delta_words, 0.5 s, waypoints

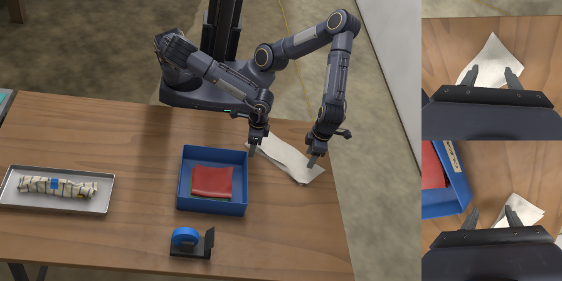R 299 1191 1102, 3 100 0, 13 -1 99, 60. L 514 1192 1073, -4 100 0, -13 0 -99, 60. Base. Camera 1248, 9 73 68, 99 -12 0

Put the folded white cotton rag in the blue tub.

R right 30 near 15 ccw 17 tipright 1 open 4 L away 45 ccw 17 tipleft 1 open 4 B500500500
